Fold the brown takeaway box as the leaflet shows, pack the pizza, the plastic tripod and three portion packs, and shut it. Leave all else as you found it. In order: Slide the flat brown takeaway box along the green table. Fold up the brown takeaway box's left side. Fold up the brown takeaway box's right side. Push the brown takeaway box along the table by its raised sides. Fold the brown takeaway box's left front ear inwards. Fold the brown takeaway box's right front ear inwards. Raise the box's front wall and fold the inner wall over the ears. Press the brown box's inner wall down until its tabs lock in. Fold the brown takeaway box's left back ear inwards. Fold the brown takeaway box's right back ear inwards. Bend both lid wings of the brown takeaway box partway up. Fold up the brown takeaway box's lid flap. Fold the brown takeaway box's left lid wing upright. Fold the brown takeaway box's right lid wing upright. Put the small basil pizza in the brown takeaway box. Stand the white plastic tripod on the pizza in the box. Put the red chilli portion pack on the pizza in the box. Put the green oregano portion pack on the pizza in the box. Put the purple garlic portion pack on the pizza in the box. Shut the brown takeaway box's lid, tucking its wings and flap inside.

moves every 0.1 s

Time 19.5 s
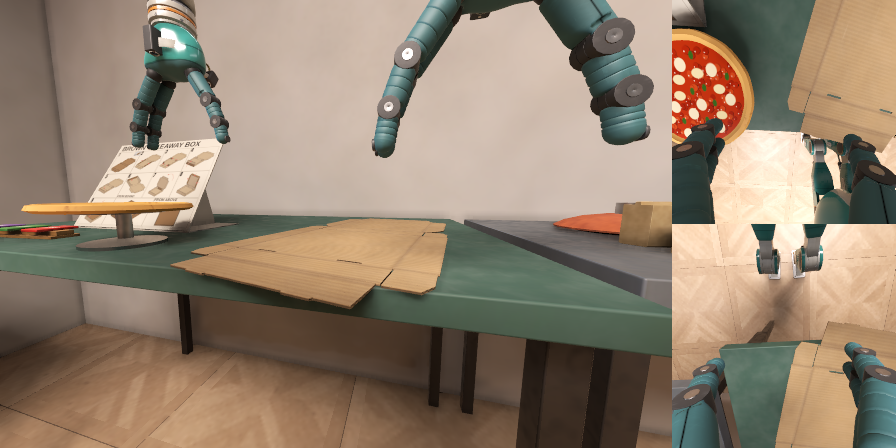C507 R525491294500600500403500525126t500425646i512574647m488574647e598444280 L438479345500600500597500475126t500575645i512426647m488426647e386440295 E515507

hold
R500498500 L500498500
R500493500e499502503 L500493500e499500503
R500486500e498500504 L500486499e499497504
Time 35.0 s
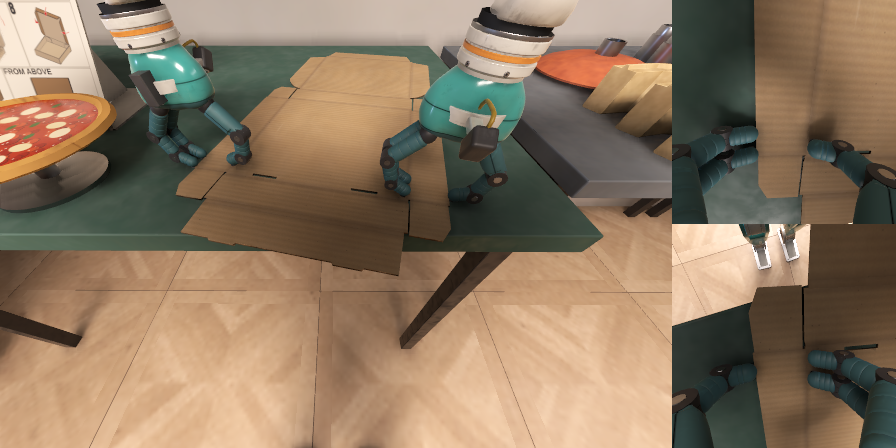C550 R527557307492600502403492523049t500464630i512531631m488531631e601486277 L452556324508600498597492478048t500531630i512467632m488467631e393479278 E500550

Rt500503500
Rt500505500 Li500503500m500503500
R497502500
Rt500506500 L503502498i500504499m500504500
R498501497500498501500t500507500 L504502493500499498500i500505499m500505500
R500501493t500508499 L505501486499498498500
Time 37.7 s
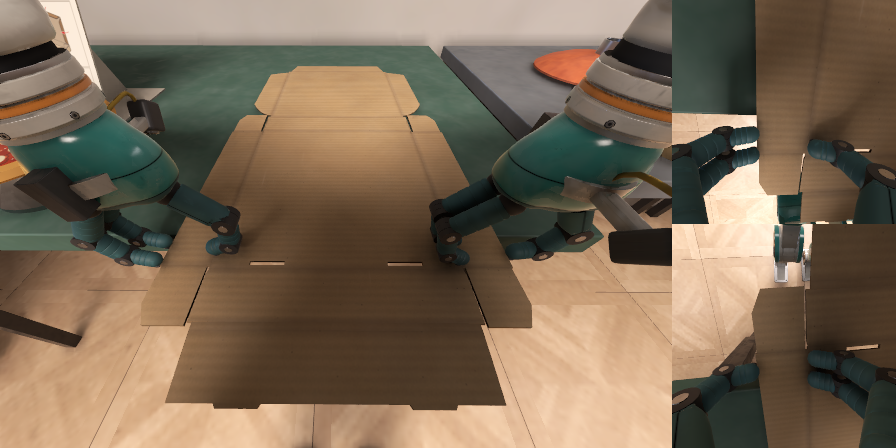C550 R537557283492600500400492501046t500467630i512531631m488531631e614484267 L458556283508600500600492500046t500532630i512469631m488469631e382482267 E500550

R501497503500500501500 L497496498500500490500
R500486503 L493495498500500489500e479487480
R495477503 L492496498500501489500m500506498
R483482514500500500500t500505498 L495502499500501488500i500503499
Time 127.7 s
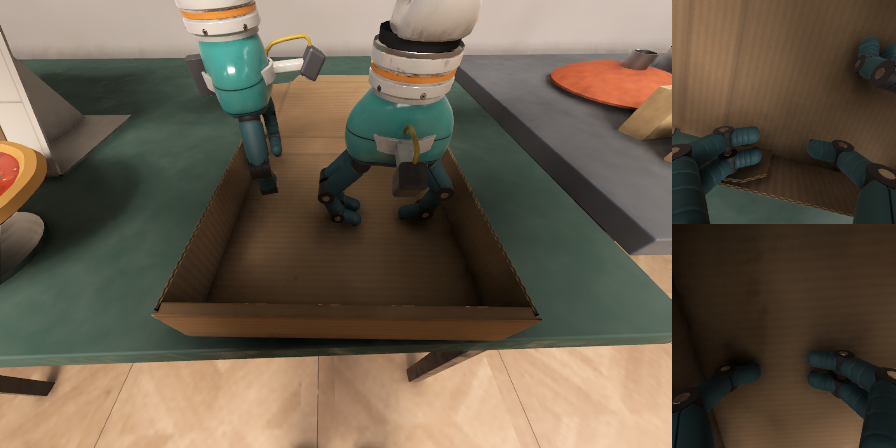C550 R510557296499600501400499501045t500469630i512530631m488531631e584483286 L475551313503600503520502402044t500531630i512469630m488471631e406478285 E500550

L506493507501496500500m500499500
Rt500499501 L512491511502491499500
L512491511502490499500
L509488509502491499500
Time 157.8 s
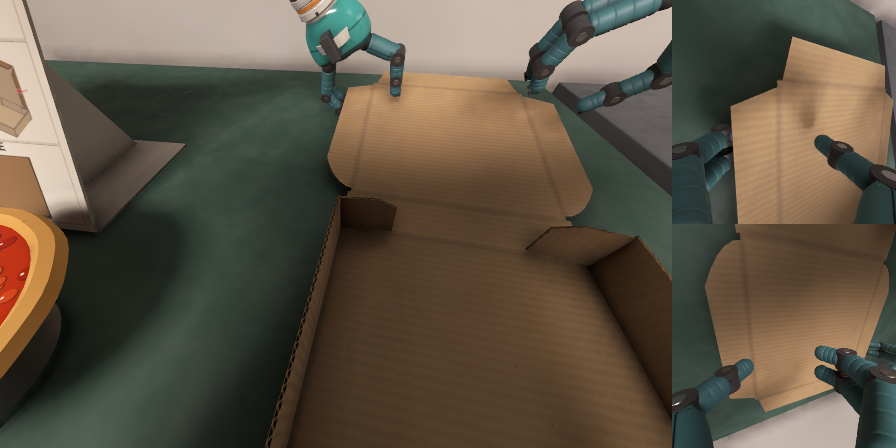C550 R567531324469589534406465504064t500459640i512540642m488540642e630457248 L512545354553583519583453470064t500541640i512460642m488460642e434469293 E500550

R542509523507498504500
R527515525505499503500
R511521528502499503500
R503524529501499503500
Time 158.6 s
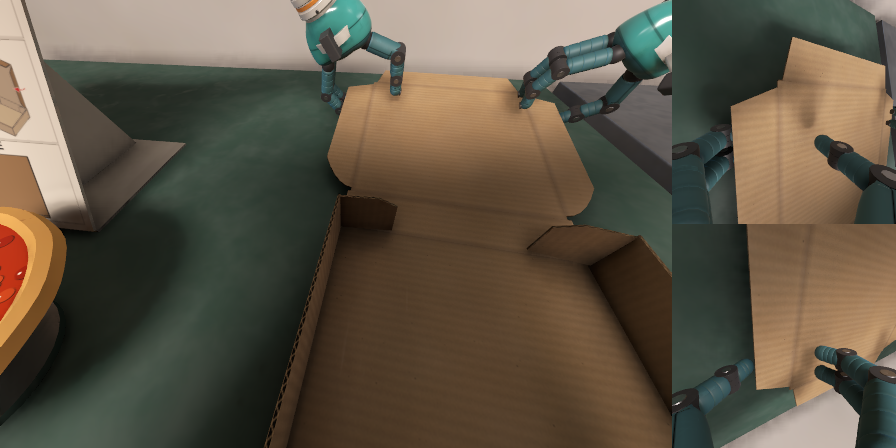C550 R579545343459583537410456500064t500459640i512540642m488540642e626469255 L512544354553583519583454470064t500541640i512460642m488460642e433468293 E500550

R499511500497500500500
R499507500
hold
hold
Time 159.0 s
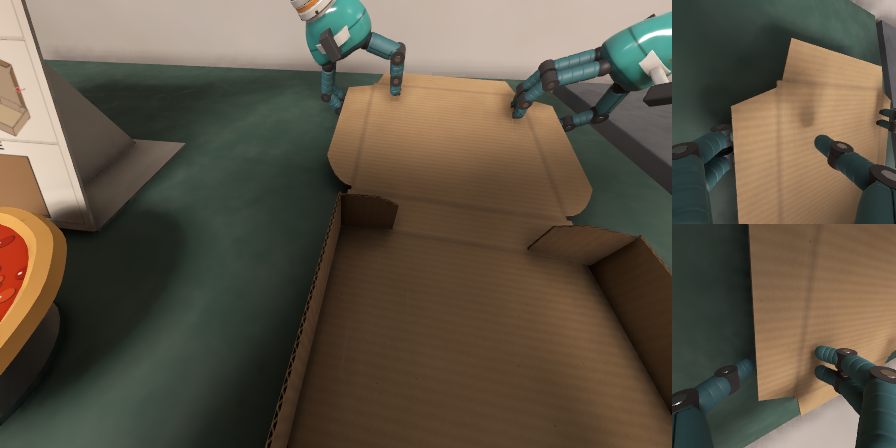C550 R579549343459584535410456501064t500459640i512540642m488540642e625471256 L512544354553583519583453470064t500541640i512460642m488460642e433468293 E500550

hold
R492499499500501500500 L501500499500501500500
R483499498500502501500 L502500499
R479499498500502501500e496495505 L503499499500502500500
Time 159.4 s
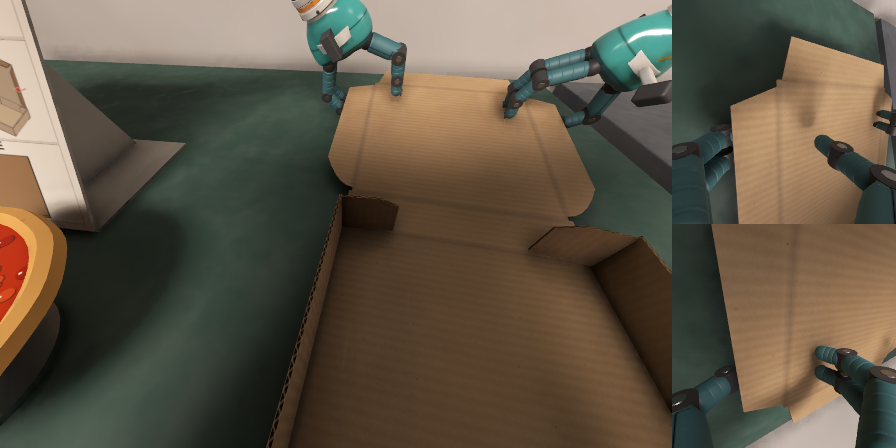C550 R574549342459584536410456502064t500459640i512540642m488540642e625471257 L513545354553583518583453469065t500541640i512459642m488460642e434469293 E500550

R481499498500502501500 L503500499
R488497499 L504504499500501501500
R494500499499500500500 L505510498i500503500
L505506499500500501500
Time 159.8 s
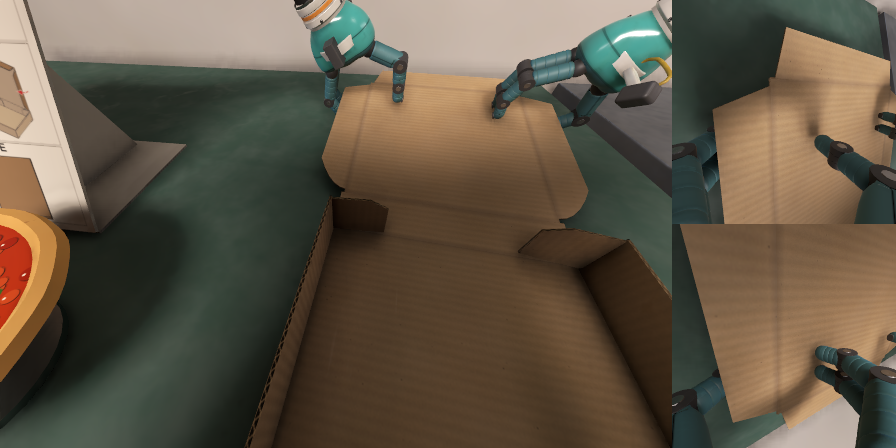C550 R570548342459584536411455504066t500457640i512540641m488540642e624470258 L514547354553583517583454468067t500541640i512457641m488459642e436471293 E500550

Li500505500
R499499500t500503500 Lm500502500
Rt500503501 Li500505500
R498500500500501499500t500504501i500500501 L502501499500500501500i500505500
R494499497501503493500 L501502497504499505500i500505501
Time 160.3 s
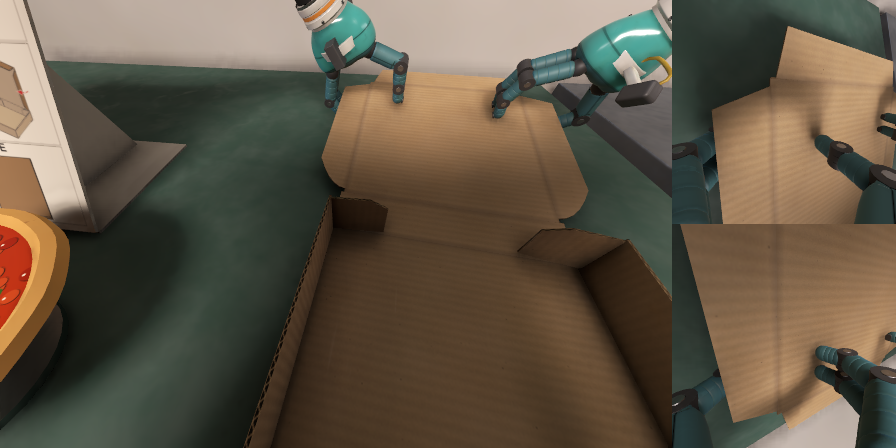C550 R570548342460584536411455504066t500457641i512541642m488540642e624469258 L514547354552584518584455468065t500541640i512458641m488460642e436471293 E500550

R489497496503505488500 L501502495507498509500i500505501
R490497498502505488500t500504500 L503500496506497510500i500506501
R492499501499504489500 L506501497503497511500
R494500503498504488500t500507499i500499501 L508501498502496511500t500500501i500508500
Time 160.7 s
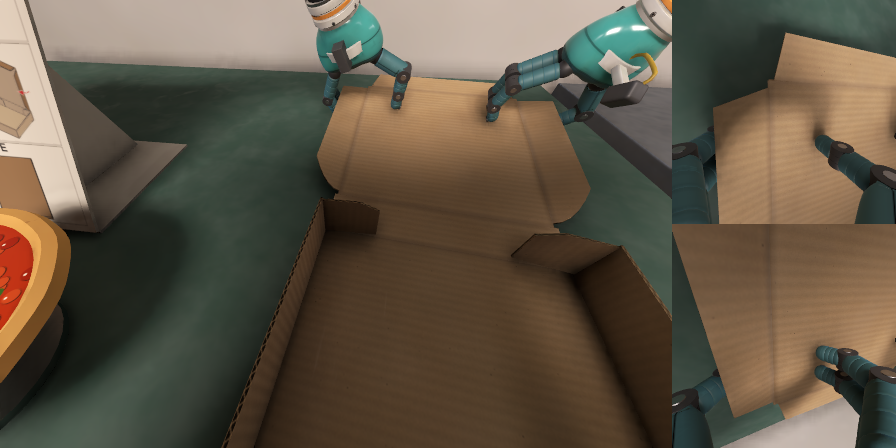C550 R568548340476589539405470510068t500455641i512541642m488540642e622465261 L513548354539588526590470469067t500541640i512456642m488459642e441463294 E500550

R494499504498505488500 L508500499503496512500i500509500
R494499503498505488500t500508499i500499501 L507500499503496512500i500510499
R494499503498505488500t500508499 L507500499503495512500
R495499503498505488500 L506501499503495513500i500509499
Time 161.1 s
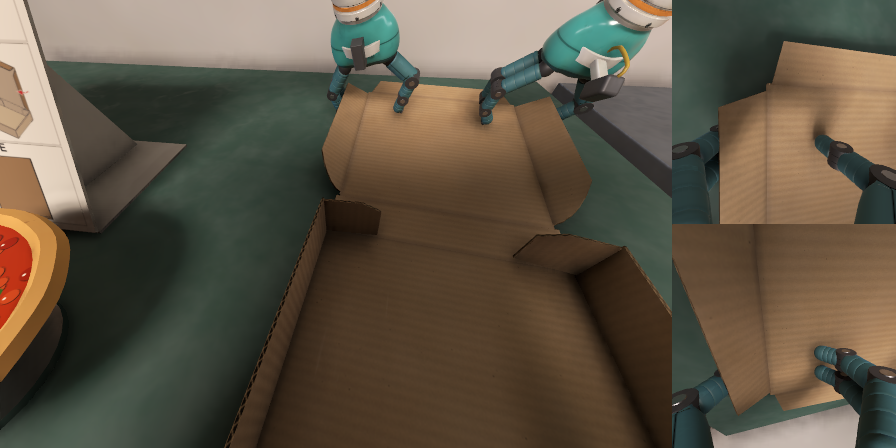C550 R568548341492592537402485516064t500458641i512539642m488540642e618465267 L514548354524592531595484473065t500541640i512460642m488460642e451458293 E500550

R496500503497505487500 L505501500503495513500
R496500503497505486500i500502501 L506501500503495514500
R494499504497505486500 L507501500504494515500
R493499504497505488500t500503499i500504501 L508502499504495513500i500506499
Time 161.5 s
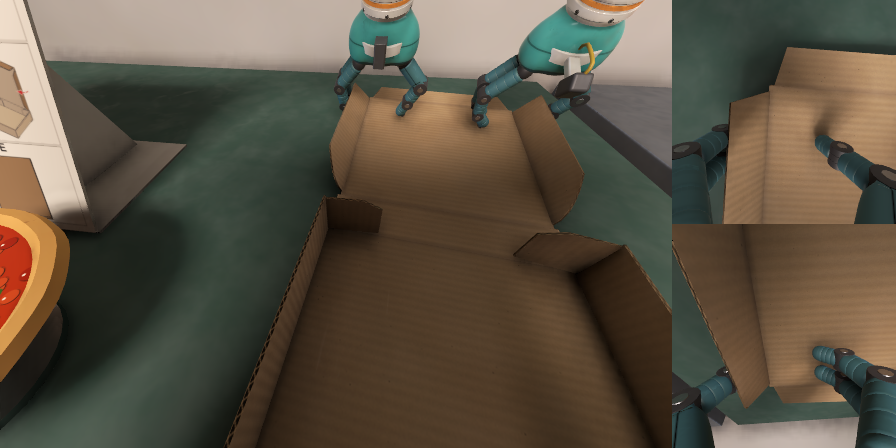C550 R567548342511594533403503523062t500460641i512537641m488540642e611466274 L515548354505593535598502480064t500541640i512460642m488460642e463458290 E500550

R493499503498504490500 L507502499503496510500i500506499
R496498501500500498500i500506501 L503501499501499503500i500507498
R500497499502497506500t500504499 L498499499499502495500t500503502
R503497497503496510500t500505499i500505501e518494486 L495498498499504491500i500508497e479488507
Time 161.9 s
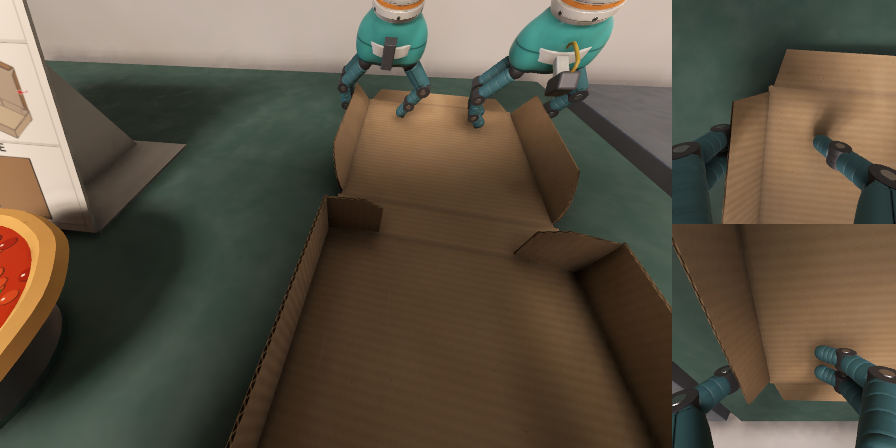C550 R567548342513593533403505524065t500459641i512541642m488540642e610466274 L515548354504593535598503481064t500541641i512459642m488460642e464458290 E500550

R504497497503495511500i500501500 L495499498498505490500t500502501i500508498
R505498497503495512500i500499499 L495498499498505489500i500507498
R505498498502496511500i500498499 L495498500498504489500t500500499
R503499499501497507500t500503500 L497498500499503494500t500499499m500499500
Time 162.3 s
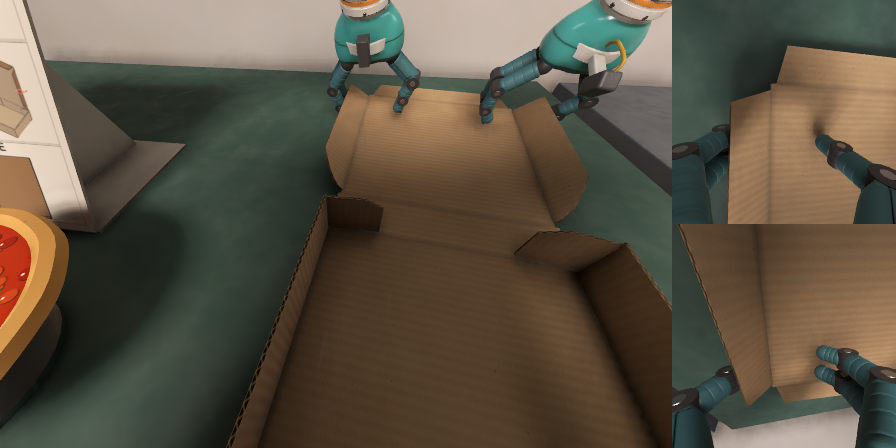C550 R569547341495593537402488517063t500461640i512541642m488540642e617464267 L513547354522592532596486474064t500542642i512462641m488460642e452456292 E500550

R500499500t500502500i500499500 L499500500499501498500i500504500
Rt500501500 Li500502501
Rt500500501 L500501499500500500500i500501501
Li500501501
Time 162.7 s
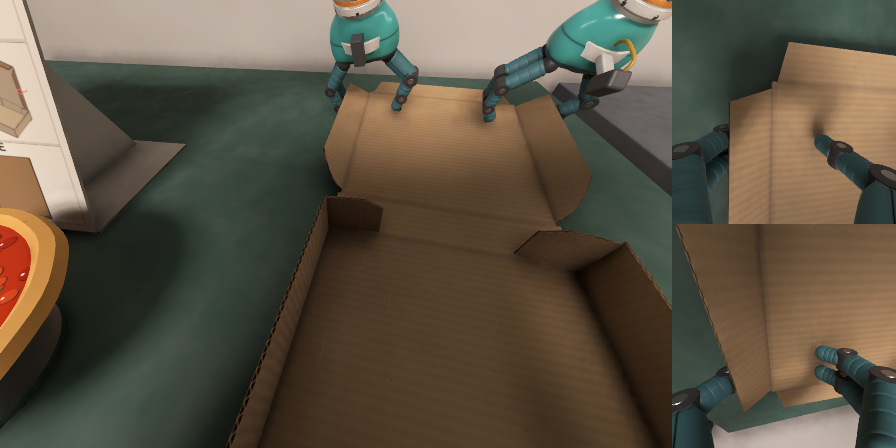C550 R569547341492592537402485516062t500461640i512541642m488540642e618464266 L513547354524592531595484473063t500541641i512463641m488460642e450456293 E500550

Rt500499501 Li500501501
R501499500 L501500500i500501501
R508497498501500502500 L501498502499502498500i500501500
R515493496502500505500 L500497503499504495500i500501500
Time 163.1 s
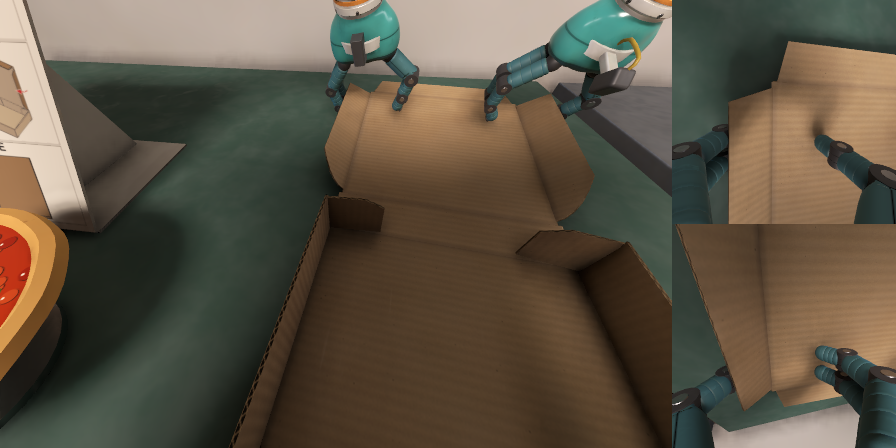C550 R570546341491592538403484516064t500459641i512541642m488540642e620463264 L513547354525592530595483472064t500541641i512461642m488460642e450457293 E500550

R517489497501499507500 L499497503
R517485500501498508500t500499500 L499499501500501499500i500498500
R517483502502497508500
R515485505502496508500
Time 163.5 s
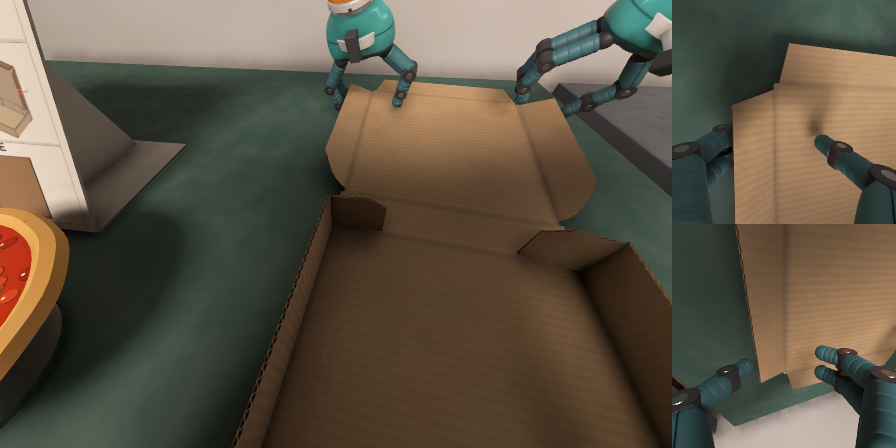C550 R577540340479589540405472512064t500459641i512540642m488540642e625460257 L513546355529591529593480470064t500541641i512461642m488460642e447458293 E500550

R509495521501496510500
R503508538499497511500 L499500501
R499513545498497511500
R498512542499496510500
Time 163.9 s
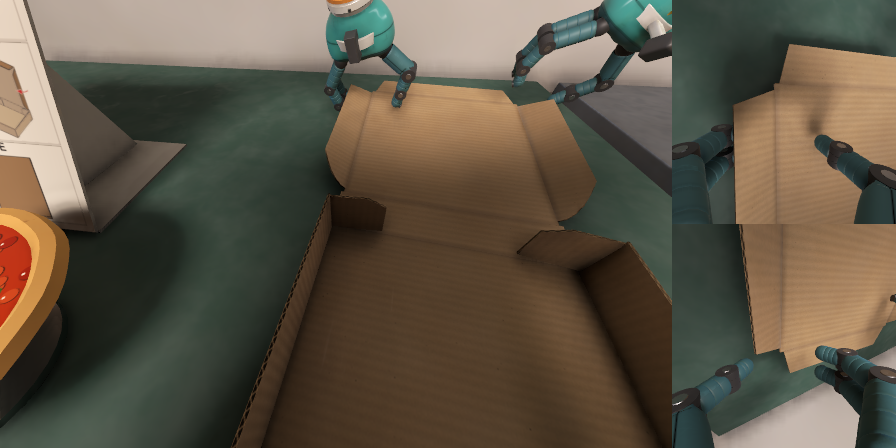C550 R579541354463585537410458508065t500459641i512540642m488540642e620468263 L513546355529591529593480470065t500541641i512460642m488460642e447458293 E500550

R494511528500497508500
R489512513501499505500
R486512505501499503500
R485512503501499503500e493507505
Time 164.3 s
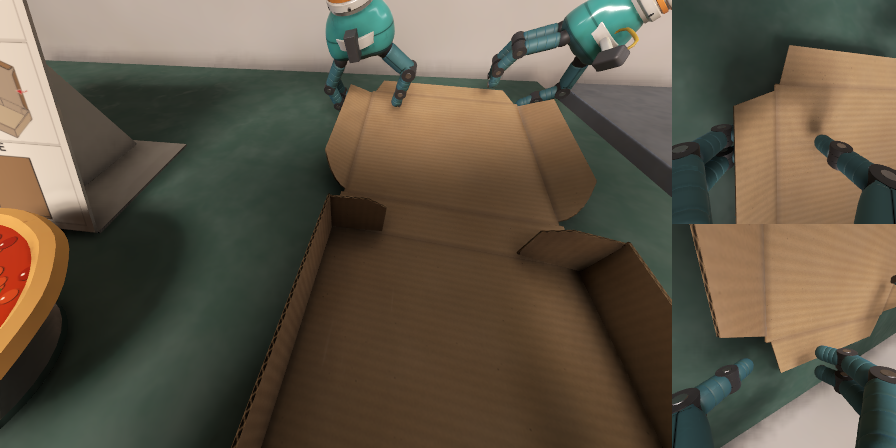C550 R574546362454581536414449505065t500459641i512540642m488540642e612477270 L513546355529591529593480470065t500541641i512460642m488460642e447458293 E500550

R484507504
R483502505
R483500504
R483501504
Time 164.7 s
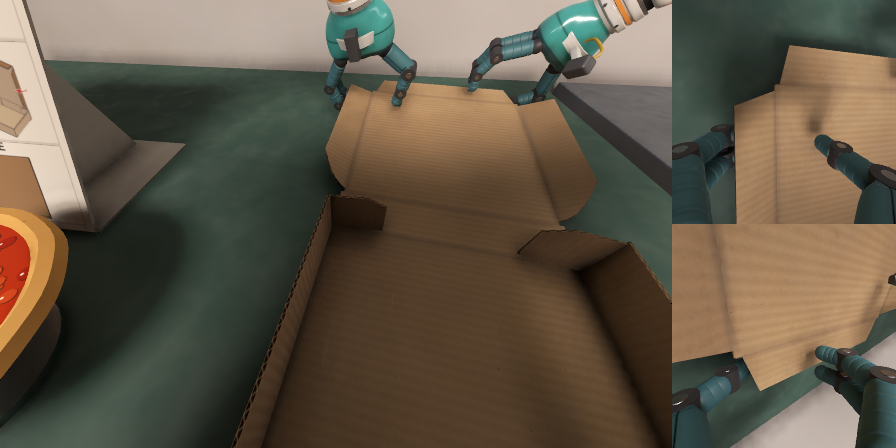C550 R567548364453580536415448504065t500459641i512540642m488540642e609478273 L513546355529591529593480470065t500541641i512460642m488460642e447458293 E500550

R482500504
R483500504
R488500503 L495499501
Rt500500499 L488497503
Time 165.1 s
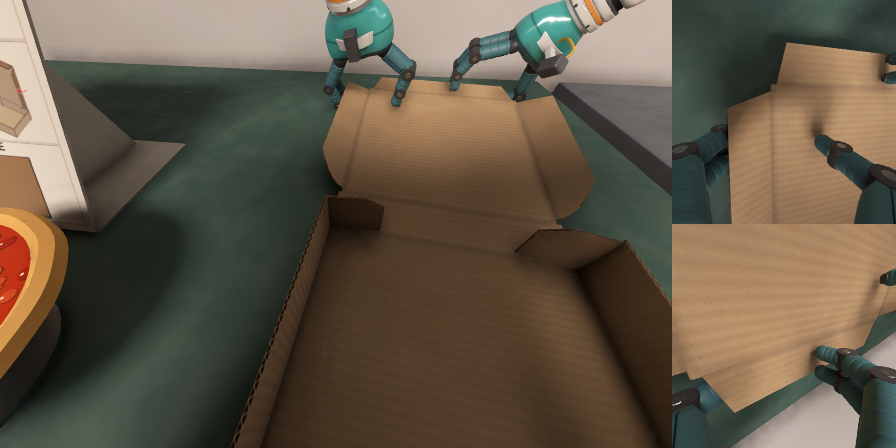C550 R560548366453580536415448504065t500458641i512540642m488540642e606479275 L512546355529591529593480470065t500541641i512460642m488460642e447458293 E500550

L484496504
L484495504
L489487503500499502500
L496477501501498506500
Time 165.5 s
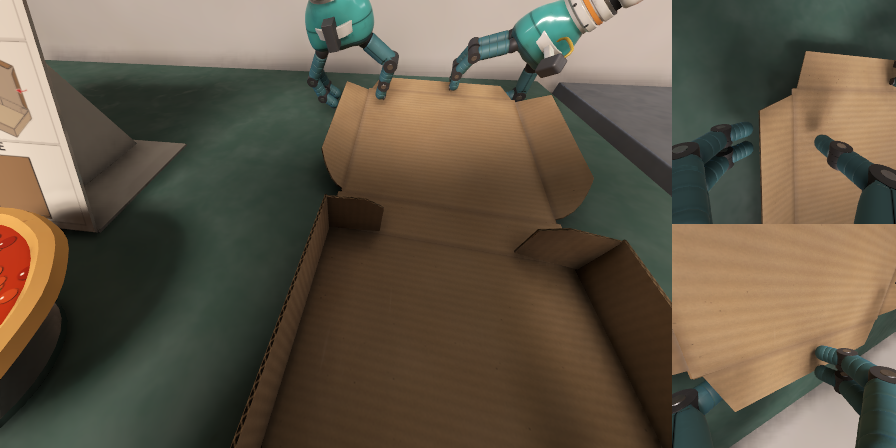C550 R560548366453580536415448504065t500458640i512540642m488540642e606479275 L506543357528591530594481470065t500541641i512460642m488460642e442455293 E500550

L500471501502497508500
L503471500502497507500
L513481492501497507500
L528494483500498506500
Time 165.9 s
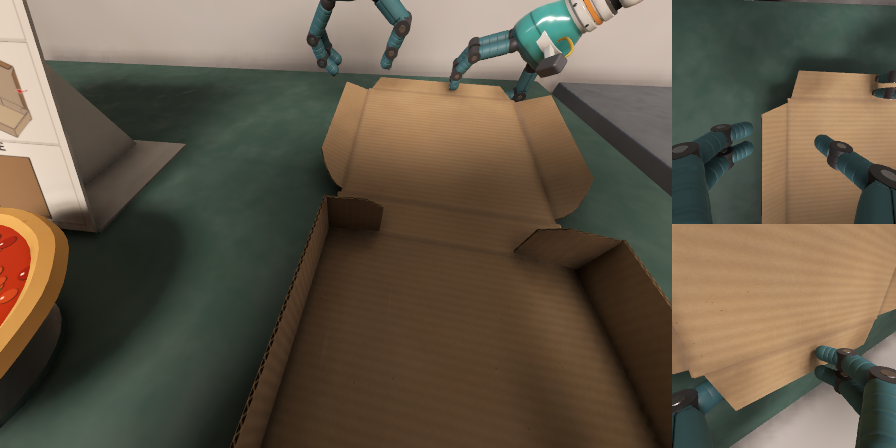C550 R560548366453580536415448504065t500458640i512540642m488540642e606479275 L508531356517593533596492474065t500541641i512460642m488460642e448445292 E500550

L537502479500498506500
L538502479501498506500e542498490
L538501478501498506500e543499488
L537503478501498506500
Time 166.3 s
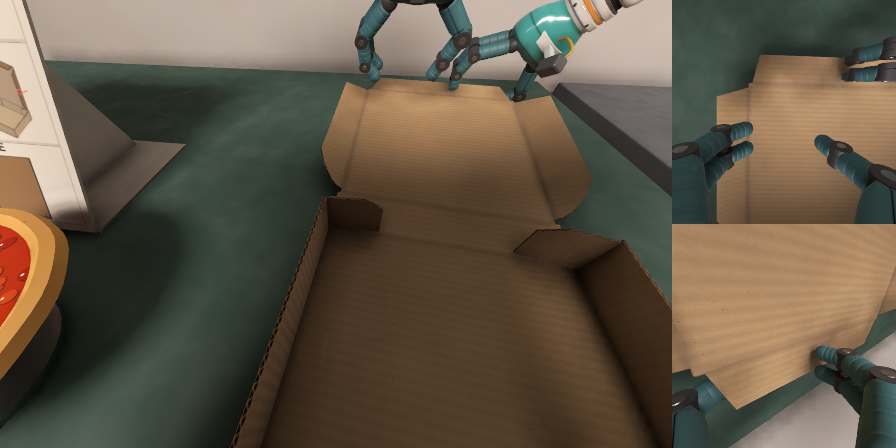C550 R560548366453580536415448504065t500458640i512540642m488540642e606479275 L524532346507594534597501477065t500541641i512460642m488460642e465444288 E500550

L524515486
L509525496
L501523500
L500509500500500500500
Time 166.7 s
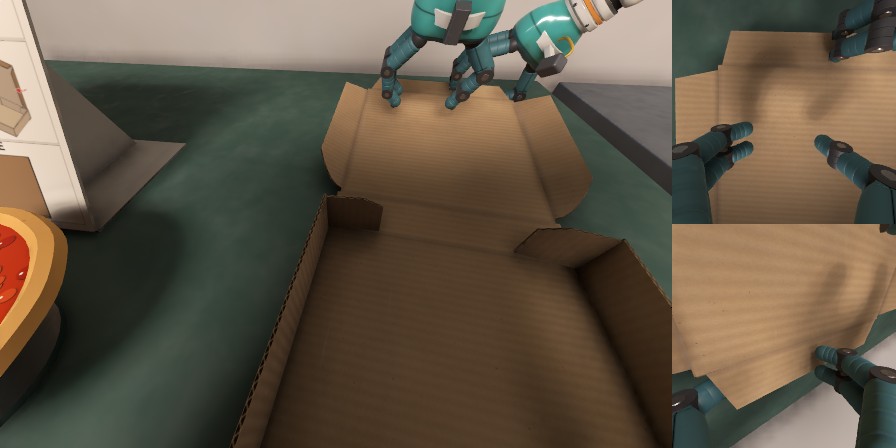C550 R560548366453580536415448504065t500458640i512540642m488540642e606479275 L530540343504594535597504478065t500541641i512460642m488460642e473450286 E500550

hold
L500500499
hold
hold
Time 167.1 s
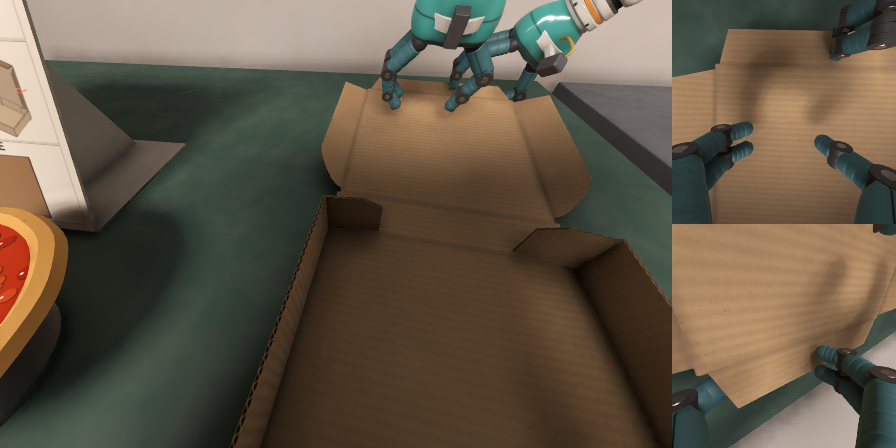C550 R560548366453580536415448504065t500458640i512540642m488540642e606478275 L530540343504594535597504478065t500541641i512460642m488460642e474451286 E500550

hold
L499500501
hold
hold
hold
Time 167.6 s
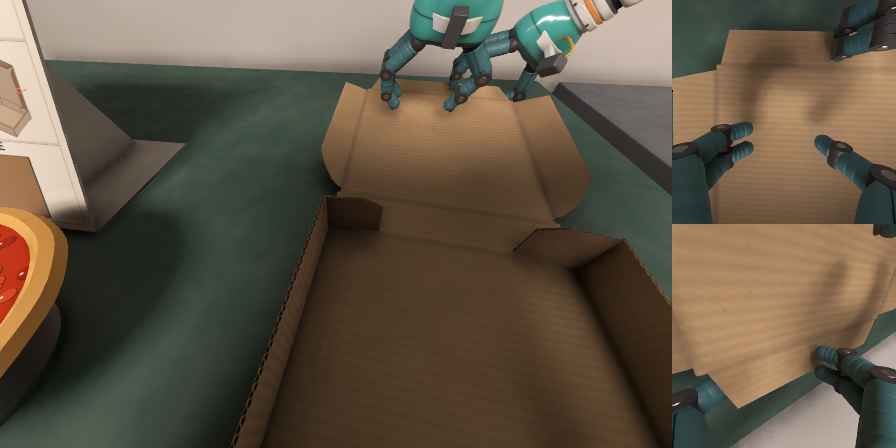C550 R560548366453580536415448504065t500458640i512540642m488540642e606478275 L530540343504594535597504478065t500541641i512460642m488460642e473451286 E500550

L500511499500499500500
L500522499
L500526499
L499523500500499500500
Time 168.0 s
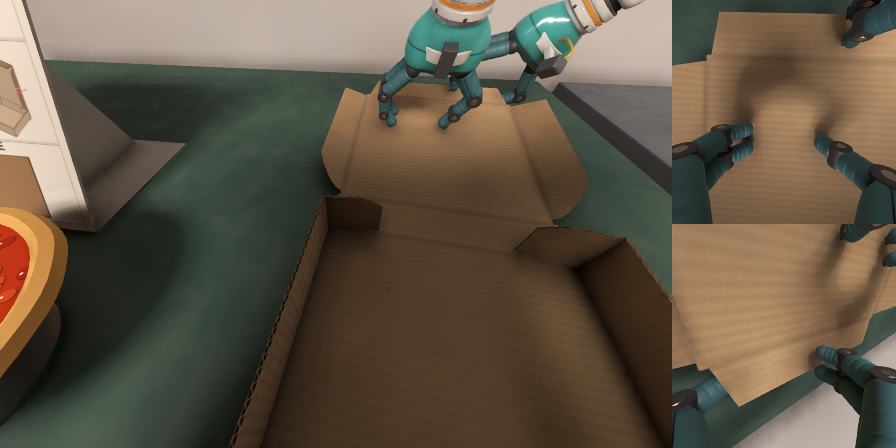C550 R560548366453580536415448504066t500457640i512540642m488540642e606479275 L530547343504594535598504479064t500540640i512460642m488460642e474456286 E500550

L498520499
Rt500503500 L498517499t500502501
Rt500505500 L498517499
Rt500506500 L498517498t500503502
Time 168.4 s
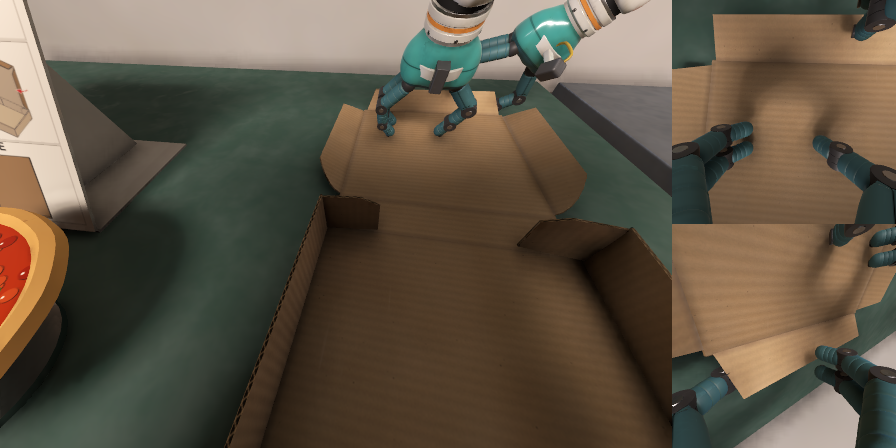C550 R560549366452580536415447504069t500455641i512540642m488540642e606480275 L530552343505594535598502480063t500539639i512460642m488460641e474460286 E500550

Rt500507500 L498514498500500503500t500504503
Lt500504503m500500501
Rt500509500 Lt500505502m500500502
hold
